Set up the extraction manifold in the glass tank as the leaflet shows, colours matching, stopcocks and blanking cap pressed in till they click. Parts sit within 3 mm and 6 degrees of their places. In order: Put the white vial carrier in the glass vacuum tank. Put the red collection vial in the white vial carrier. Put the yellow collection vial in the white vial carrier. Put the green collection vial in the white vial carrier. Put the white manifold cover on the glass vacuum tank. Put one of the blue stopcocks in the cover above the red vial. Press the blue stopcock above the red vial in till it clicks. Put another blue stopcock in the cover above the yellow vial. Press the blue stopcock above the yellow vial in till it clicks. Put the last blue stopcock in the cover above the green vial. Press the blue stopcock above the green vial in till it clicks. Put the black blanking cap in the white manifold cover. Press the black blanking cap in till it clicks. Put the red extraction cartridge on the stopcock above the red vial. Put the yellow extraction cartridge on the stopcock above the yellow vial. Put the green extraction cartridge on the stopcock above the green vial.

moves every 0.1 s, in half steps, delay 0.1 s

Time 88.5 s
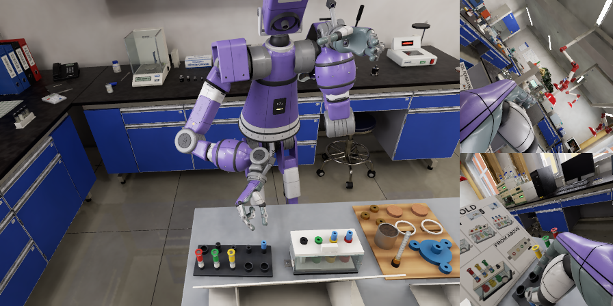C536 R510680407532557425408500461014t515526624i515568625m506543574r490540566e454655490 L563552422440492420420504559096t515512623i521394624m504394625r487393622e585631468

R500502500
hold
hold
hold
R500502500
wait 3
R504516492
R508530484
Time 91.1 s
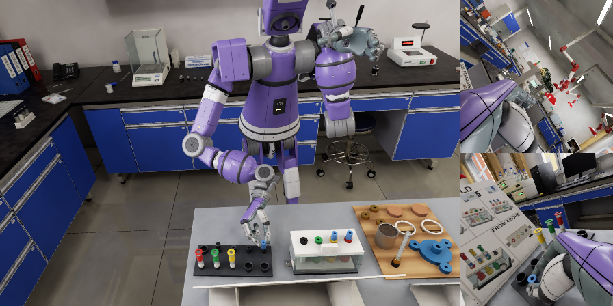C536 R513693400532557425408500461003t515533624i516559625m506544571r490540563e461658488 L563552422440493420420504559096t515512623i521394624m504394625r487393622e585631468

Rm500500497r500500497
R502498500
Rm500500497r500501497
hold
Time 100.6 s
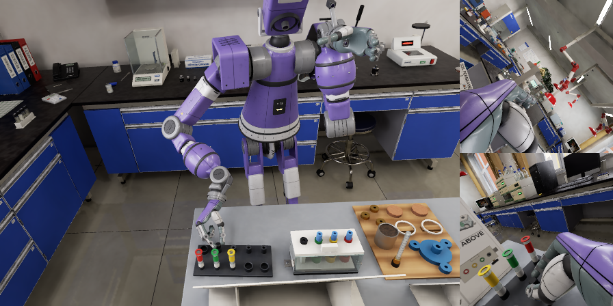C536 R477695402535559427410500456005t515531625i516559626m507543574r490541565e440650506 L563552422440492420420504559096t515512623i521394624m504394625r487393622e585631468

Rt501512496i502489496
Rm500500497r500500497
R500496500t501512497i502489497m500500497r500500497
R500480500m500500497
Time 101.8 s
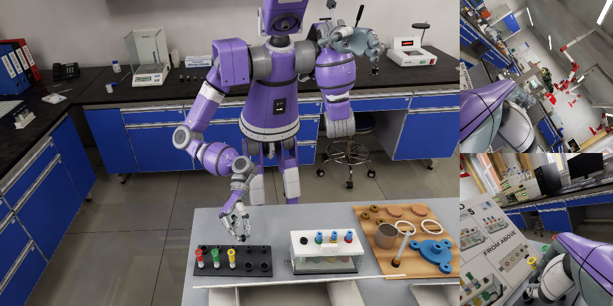C536 R500682398535559427410500457003t515532624i516558626m507544565r490542556e453657496 L563552422441493420420504559096t515512623i521394624m504394625r487393622e585631468

R598470480e581520454
R594470480e581514456
R594470480e583508458
R592472482e583502460
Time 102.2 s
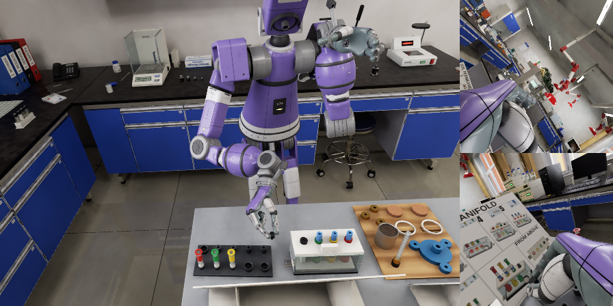C536 R521675393535559427410500457004t515532624i516558626m507545563r489543556e470661486 L563552422441492420420504559096t515512623i521394624m504394625r487393622e585631468

R586474482e577498464
R562490489e555496477
R538502493
R518504496
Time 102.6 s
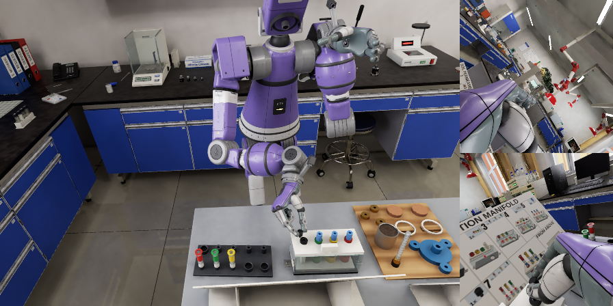C536 R539670390535559427410500457004t515532624i516558626m507545563r489543556e486661479 L563552422441493420420504559096t515512623i521394624m504394625r487393622e585631468

hold
hold
hold
R498506500
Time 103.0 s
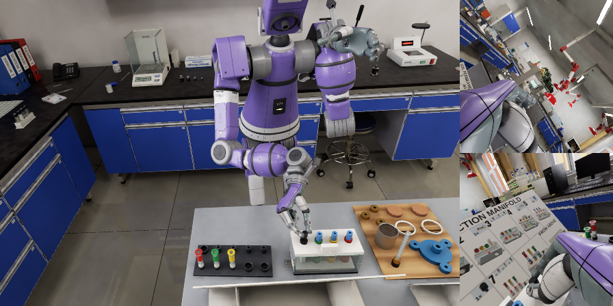C536 R541671389535559427410500456004t515532624i516558626m507545563r489543556e488661478 L563552422440493420420504559096t515512623i521394624m504394625r487393622e585631468

R498510500
R498512500
R500512500
R500512500
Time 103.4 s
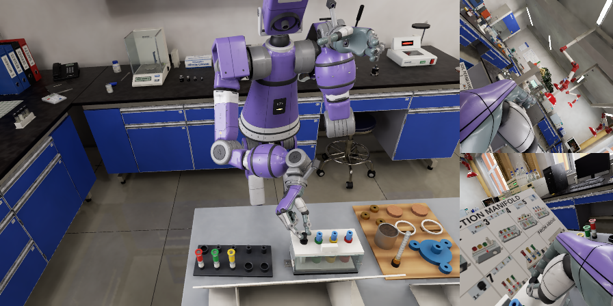C536 R541673389535559427410500456004t515532624i516558626m507545563r489543556e488661479 L563552422440493420420504559096t515512623i521394624m504394625r487393622e585631468

R500510502
hold
R500502500
hold
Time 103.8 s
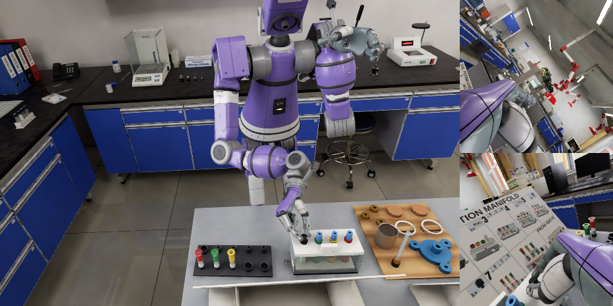C536 R541674389535559427410500456004t515532624i516558626m507545563r489543556e488662479 L563552422440493420420504559096t515512623i521394624m504394625r487393622e585631468

hold
hold
R500502500t501508498i501491497
R500504500t500503499i500497499
R500506500t500499500i500501500
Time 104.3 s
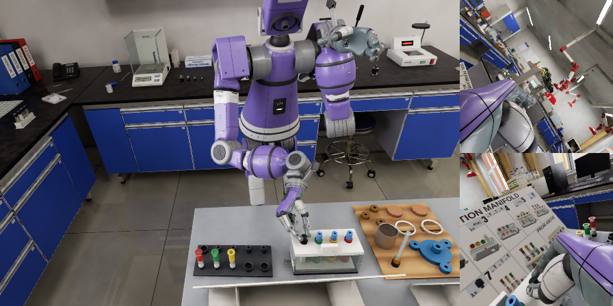C536 R541675389535559427410500456004t515532624i516558626m507545563r489543556e488662479 L563552422440493420420504559096t515512623i521394624m504394625r487393622e585631468

Rt500499500i500501500
R500500500t500498500i500502500
R502486500t500498500i500502500
R506472502t500494500i499507500m500500502r500499502
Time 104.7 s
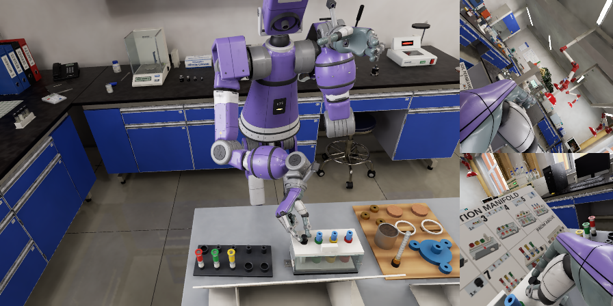C536 R541675389535559427410500456007t515530624i516560626m507545563r489543556e488662480 L563552422440493420420504559096t515512623i521394624m504394625r487393622e585631468

R518476508t500496500m500499505r500499505
R528490513t500499500m500499504r501497506e518498496
R522504510m499499507r501498507
R508512504
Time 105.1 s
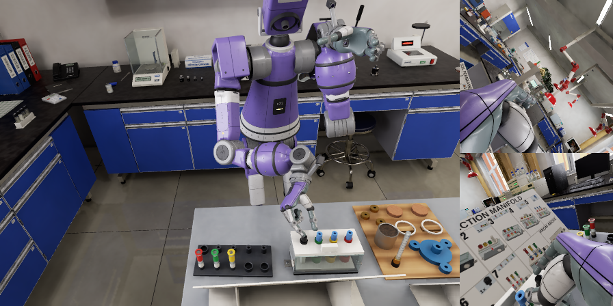C536 R545671391535559427410500456014t515526624i515567626m507544567r490541561e491661479 L563552422440492420420504559096t515512623i521394624m504394625r487393622e585631468

R500516502m499500505r500500504
R498516504i500499499m500500502
R496520506m500500502
R496522506
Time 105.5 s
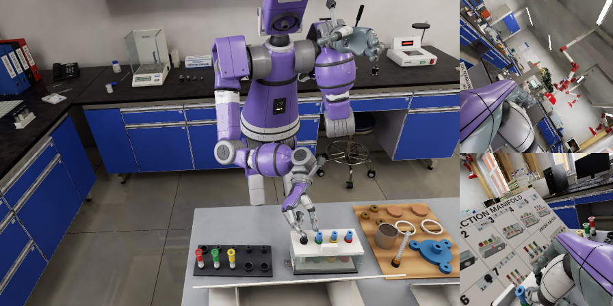C536 R545672391535558426410499456013t515527624i516567626m506543573r490540566e491662479 L563552422440492420420504559096t515512623i521394624m504394625r487393622e585631469

R498524508
R498528508i497500500
Ri496499500
R496526506i495499500
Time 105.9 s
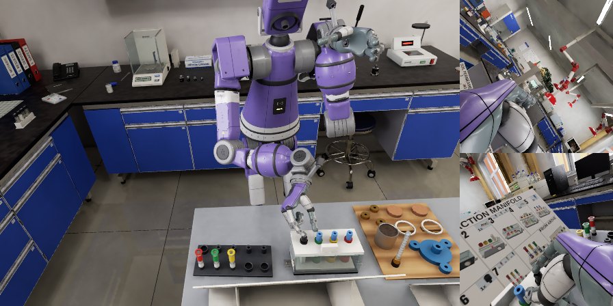C536 R545673392535556425410498456013t515527624i518567625m506543574r490540566e491662480 L563552422440493420420504559096t515512623i521394624m504394625r487393622e585631469

R496526506
hold
R498522506t500498500i496501500
R500506500i495502500
R494488496
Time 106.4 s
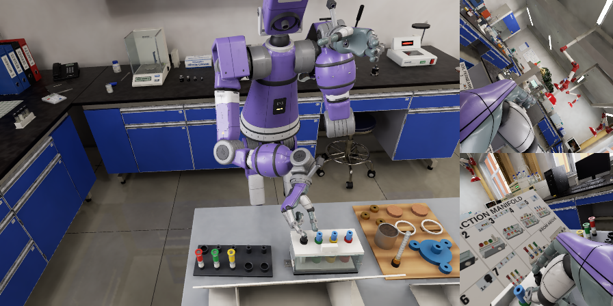C536 R545673392535557425410498456013t515526624i518567626m506543574r490540566e491662480 L563552422440493420420504559096t515512623i521394624m504394625r487393622e585632469

R456488499i494502499e466496499
R416496502i495502499e426498512
R396504504i499500500e411496524
R394510504i500499500e409492532
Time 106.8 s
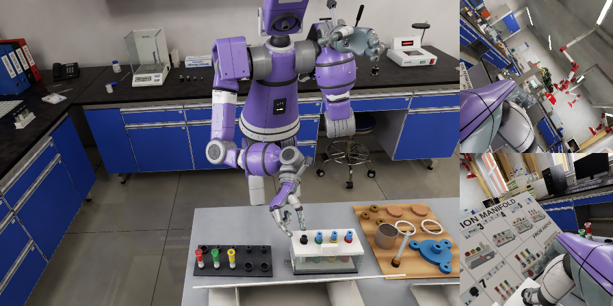C536 R533671392535559427410500456016t515525624i514569625m506543574r490540566e483662481 L563552422440492420420504560096t515512623i521394624m504394625r487393622e585631468

R396510504e411486534
R394514506e411482536
R392514506498502500500e413474538
R392514504e415468538
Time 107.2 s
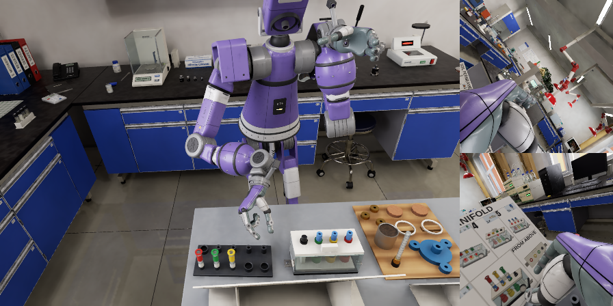C536 R510674393535558427410500456015t515525624i515568625m506543574r490540566e463659488 L563552422440492420420504560096t515512623i521394624m504394625r487393622e585631468

R394512504e419462538
R394516506e423458538
R396512506500500500500
R400514506
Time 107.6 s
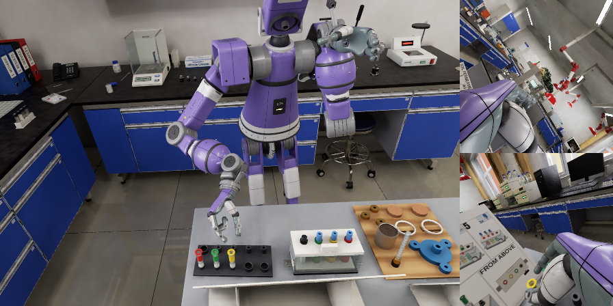C536 R486677394535558426410500457015t515525624i515568625m506543574r490540566e445651496 L563552422440492420420504560096t515512623i521394624m504394625r487393622e585631468

R402514504e445450529
R406514504500500500500e451450525
R426514504e466462521
R448512503e480476514
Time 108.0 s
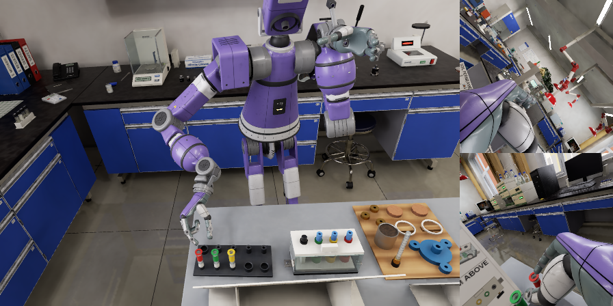C536 R466679395536557426410500456015t515525624i515568625m506543574r490540566e433640503 L563552422440493420420504560096t515512623i521394624m504394625r487393622e585631468

R472508501e492488506
hold
hold
hold
hold
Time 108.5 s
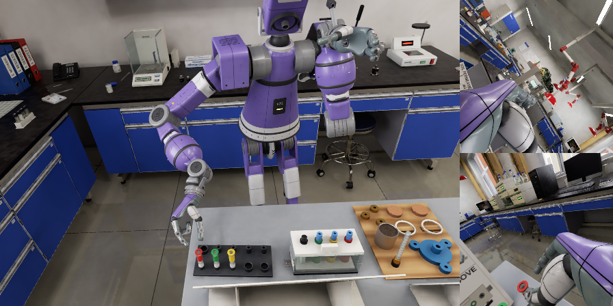C536 R461681395536558426410500456015t515525624i515568625m506543574r490540566e431637504 L563552422440492420420504559096t515512623i521394624m504394625r487393622e585631468

hold
R504518494
R508536484
R512546478
R512548478
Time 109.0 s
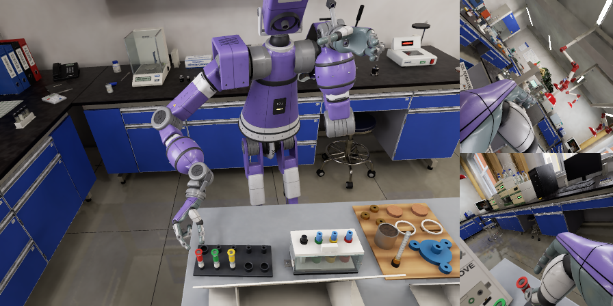C536 R462684393535558426410500456015t515525624i515568625m506543574r490540566e433641504 L563552422440493420420504559096t515512623i521394624m504394625r487393622e585631468

R510544480
R508536484t500503500i500497500e524522487
R506522492t500505500i501495500
R502510496i501494500
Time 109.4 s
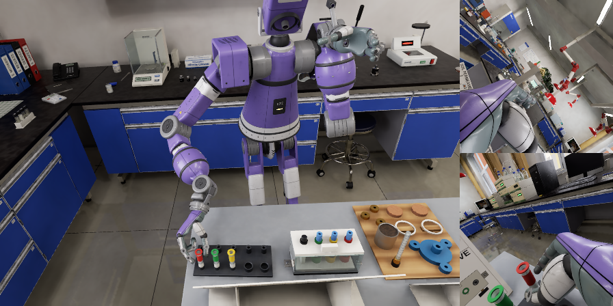C536 R464694389536558426410500456015t515526624i515568625m506543574r490540566e440648501 L563552422440493420420504559096t515512623i521394624m504394625r487393622e585631468

Rt500505500i501494500
R500502500t500504500i500495500
Rt500504500i500495500
Rt500502500
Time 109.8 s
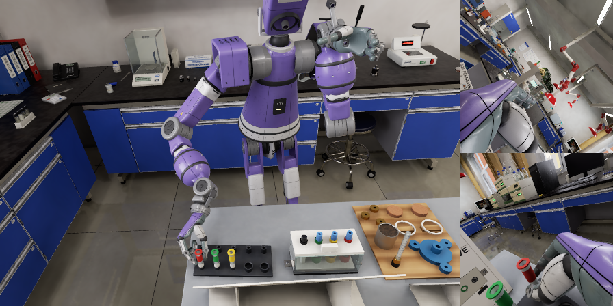C536 R464695388535558426410500456005t515532624i516561626m506543574r490540566e441648500 L563552422440492420420504559096t515512623i521394624m504394625r487393622e585631468

Rt500505498i501494498
Rt501511496i502489495m500500497r500500497
Rt502516495i503485494
Rm500500497r500500497
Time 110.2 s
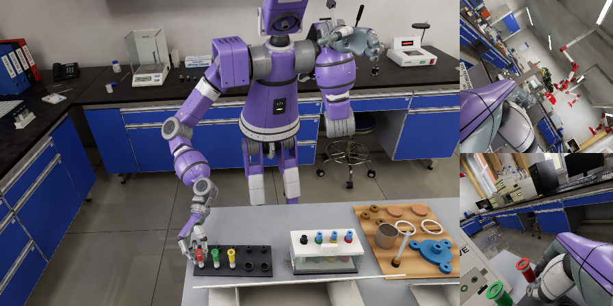C536 R464695389535558426410500457004t515532624i516559625m506543573r490540565e441648500 L563552422440492420420504559096t515512623i521394624m504394625r487393622e585631468

R500496500t501515495m500500497r500500497
R500480500m500500497
R500458500m500500497r500500497
R500434500
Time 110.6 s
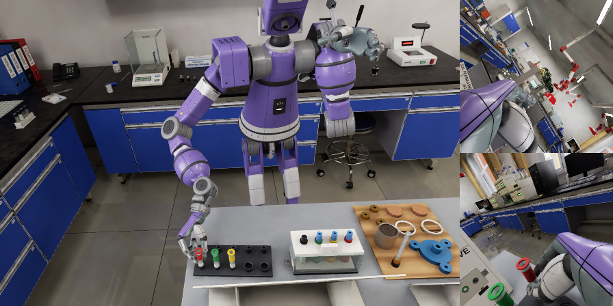C536 R464693389535558426410500457003t515533624i517559625m506543569r490540561e440648500 L563552422440493420420504559096t515512623i521394624m504394625r487393622e585631468

R506416500m500500497r500501497e468458491
R528412499e478464482
R552422499e498486478
R574436498t503514496m500501497r500501498e519512472
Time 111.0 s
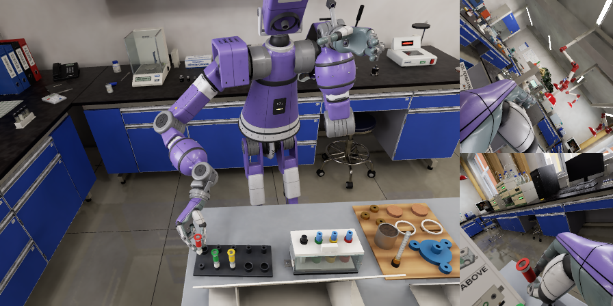C536 R467677389535558426410500457003t515534624i517559625m506544566r490541558e435640499 L563552422440492420420504559096t515512623i521394624m504394625r487393622e585631468

R590454500e537530465
R598468500e551538461
R600474498m500501499r500501499e563542461
R604482500e573542460
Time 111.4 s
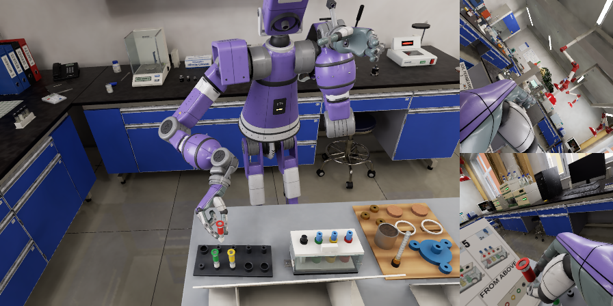C536 R485666389535558426410500457003t516533624i517559625m506544563r490542556e442645491 L563552422441493420420504559096t515512623i521394624m504394625r487393622e585631468

R606488500e577538460
R604488500e579532460
R602488500e581526462
R602488500e583520464
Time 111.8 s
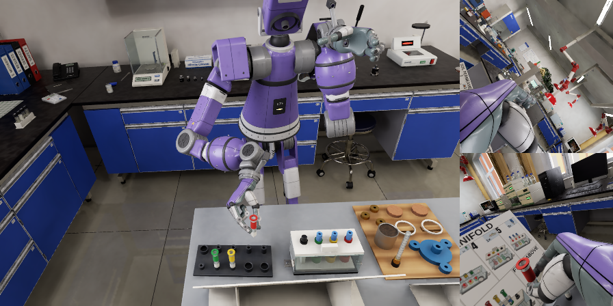C536 R508662389535558426410500457004t516533624i517559625m506545563r490543556e459654482 L563552422441493420420504559096t515512623i521394624m504394625r487393622e585631468

R604486500e587514466
R604488502e587508468
R602488502e587502472
R602488500e589498474
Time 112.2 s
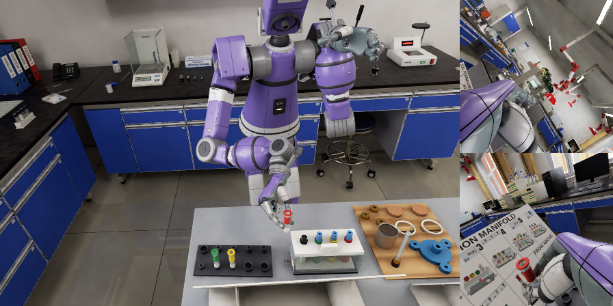C536 R530659389535558426410500457004t516533624i517559625m506545563r490543556e478657475 L563552422441492420420504559096t515512623i521394624m504394625r487393622e585631468

R602488500e590492478
R606490502e592486480
R604492500e592482484
R598500500e586480492
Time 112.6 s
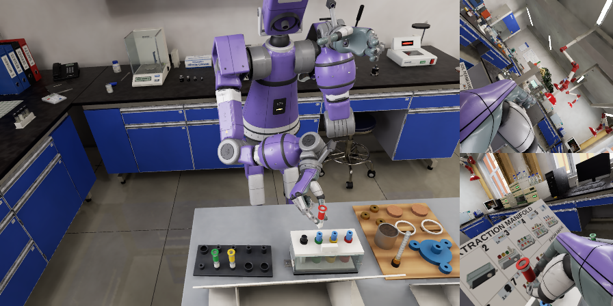C536 R553657389535558426410500457004t516533624i517559625m506545563r490543556e498655469 L563552422441492420420504559096t515512623i521394624m504394625r487393622e585631468

R590508502e572474488
R560520501e538478487
R524534501e512494496
R504524500
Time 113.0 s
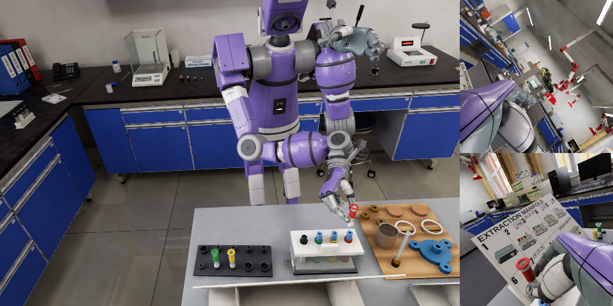C536 R572659389535558426410499457004t516533624i517559625m506545563r490543556e513650467 L563552422441493420420504559096t515512623i521394624m504394625r487393622e585631468

hold
hold
hold
R500506500
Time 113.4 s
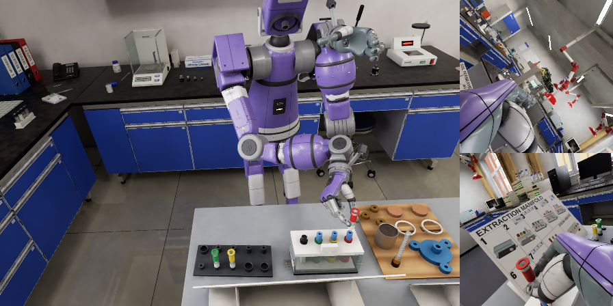C536 R572662389535558426410500457004t516533624i517559625m506545563r490543556e513650467 L563552422440492420420504559096t515512623i521394624m504394625r487393622e585631468

R500512500
R500512500
R500512500
R500512500
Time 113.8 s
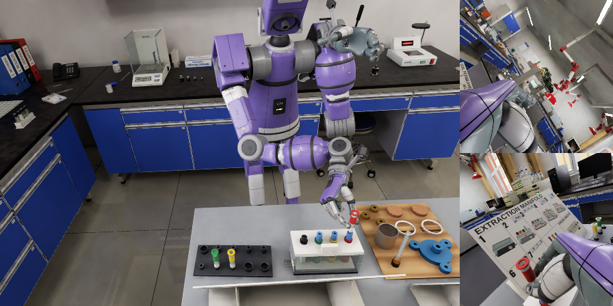C536 R572664389535558426410500457004t516533624i517559625m506545563r490543556e513651468 L563552422440493420420504559096t515512623i521394624m504394625r487393622e585631468

R500512500
hold
hold
hold
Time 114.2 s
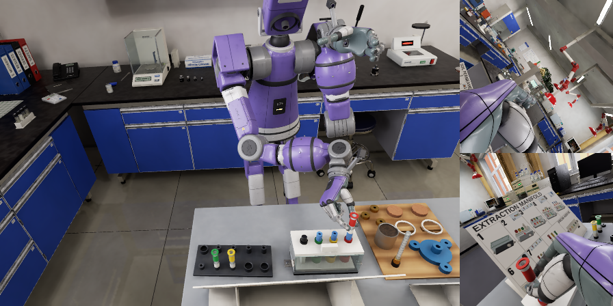C536 R572666389535558426410500457004t516533624i517559625m506545563r490543556e513652468 L563552422440493420420504559096t515512623i521394624m504394625r487393622e585631468

R500502500
R500506500t502511497i501490497
R500508500t500504499i500496499
R500506500t500499500i500501500
Ri500501500
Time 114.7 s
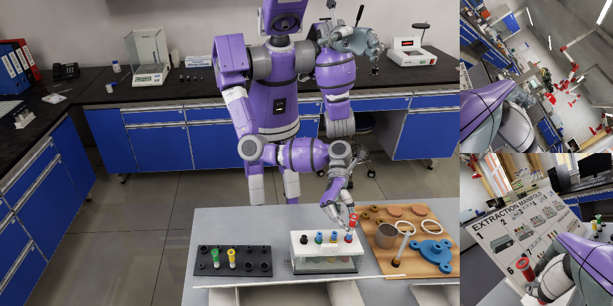C536 R572667389535558426410500457004t516533624i516559625m506545563r490543556e513652469 L563552422440493420420504559096t515512623i521394624m504394625r487393622e585631468

Rt500498500i500502500
Rt500498500i500502500
Rt500494500i500505500m500500502r500499502
Rt499495500i499505500m500501504r500499505
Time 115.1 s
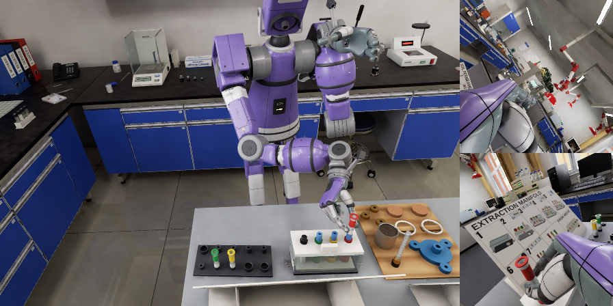C536 R572667389535558426410500457008t516531624i516562625m506545563r490543556e513652469 L563552422440493420420504559096t515512623i521394624m504394625r487393622e585631468

Rm500499505r500499505
R500498504i499502500m500500505r500499505
R492492518m500497505r500499505
R479486532500502500500t500499500i500501500m500498505r500499505
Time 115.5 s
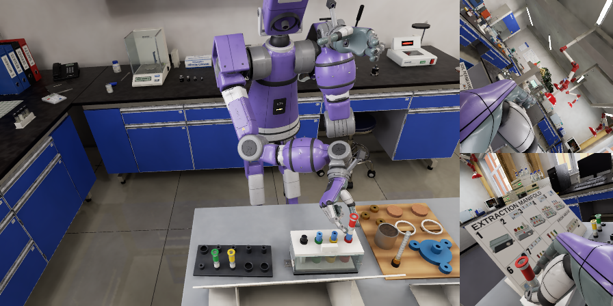C536 R572667389535558426410500457015t515526624i516567626m506545568r490541561e513652469 L563552422440493420420504559096t515512623i521394624m504394625r487393622e585631468

R453488531500508500500e460516507
R426498520500514500500m500500502e450516507
R408510508500520500500m500501502e444516511
R400518502500522500500e444516513
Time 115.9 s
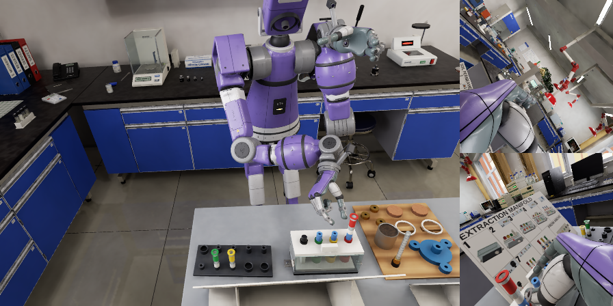C536 R563665395532557424408500461015t515526624i516568626m506543572r490540566e505655471 L563552422440492420420504559096t515512623i521394624m504394625r487393622e585631468

R400520498500522500500e446514513
R400520498500524500500
R402520498500524500500e465522533
R398524500500524500500e475530549
